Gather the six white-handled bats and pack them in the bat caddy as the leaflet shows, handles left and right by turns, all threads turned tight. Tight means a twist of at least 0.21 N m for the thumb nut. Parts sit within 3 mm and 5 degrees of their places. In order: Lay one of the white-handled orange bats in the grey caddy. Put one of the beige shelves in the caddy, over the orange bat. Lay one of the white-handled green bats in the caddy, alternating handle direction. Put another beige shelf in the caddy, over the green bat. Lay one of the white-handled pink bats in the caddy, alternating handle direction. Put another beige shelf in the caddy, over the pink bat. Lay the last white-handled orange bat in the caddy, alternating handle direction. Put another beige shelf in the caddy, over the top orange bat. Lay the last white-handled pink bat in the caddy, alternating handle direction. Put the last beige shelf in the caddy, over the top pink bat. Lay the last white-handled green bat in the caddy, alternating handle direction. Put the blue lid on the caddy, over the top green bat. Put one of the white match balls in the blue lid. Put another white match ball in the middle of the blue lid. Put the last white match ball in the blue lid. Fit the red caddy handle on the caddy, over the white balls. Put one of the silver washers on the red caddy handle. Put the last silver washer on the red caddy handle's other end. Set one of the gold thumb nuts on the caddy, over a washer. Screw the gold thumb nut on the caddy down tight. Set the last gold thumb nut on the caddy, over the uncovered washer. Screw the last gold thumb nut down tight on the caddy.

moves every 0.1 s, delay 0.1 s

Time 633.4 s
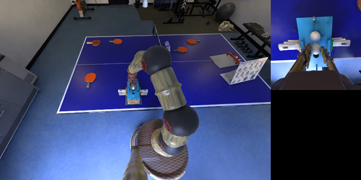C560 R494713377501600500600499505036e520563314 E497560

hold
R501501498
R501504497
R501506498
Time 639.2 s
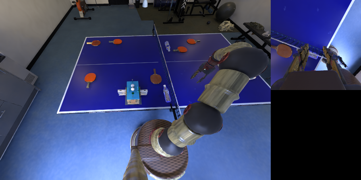C560 R648680380499600500546500411054e591561307 E497560

R548497500500511499500
R541497500501509499500
R531498499501507499500
R521498499500505499500
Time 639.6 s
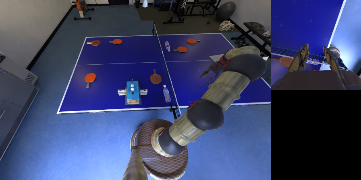C561 R669680381499600500532500405054e602569309 E497560

R511497499
hold
hold
hold
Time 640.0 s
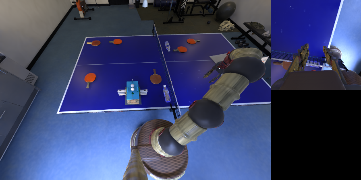C561 R675679381499600500527500404054e606572310 E497560

hold
hold
hold
R497498499
hold
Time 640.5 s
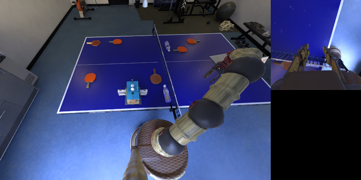C560 R675679381499600500527500404054e606572310 E497560

hold
hold
hold
B497499500
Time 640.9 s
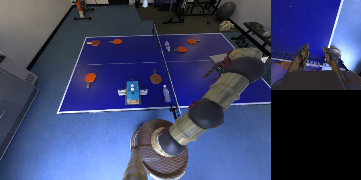C560 R675679381499600500528500404054e606572310 E497560

R499498499 B487494500
B474489499
R501497494501501500500 B463485499
B458483499
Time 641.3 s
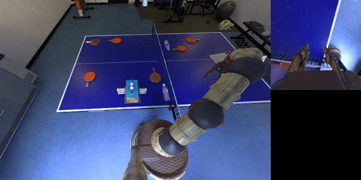C561 R675680379500600499527499404054e606572309 E497560

B459483499
B467486499
B479491500
hold
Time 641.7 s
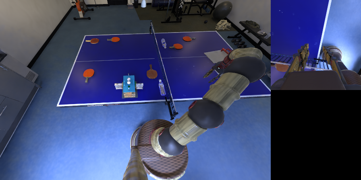C560 R674679382499600501527501404054e604572314 E497560

B499498500
B500496501
B498493502
B497490502
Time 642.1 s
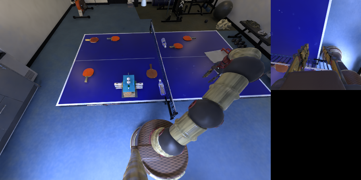C561 R675680381500600500527500404054e606572309 E497560

B496487503
B496484504
B495482504
B495480505
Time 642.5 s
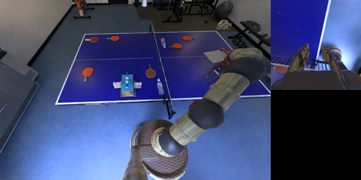C560 R675679381499600500527500404054e605572310 E497560

B494477506
B493475506
B492472506
B491470507
